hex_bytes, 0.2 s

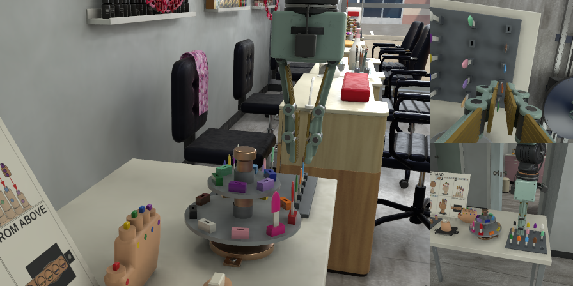R 161 260 868, 0 100 -2, 96 0 -28, 13. Camera 1215, 0 28 96, 100 -2 0

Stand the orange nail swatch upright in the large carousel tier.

80A7FF81580B8067EDED1
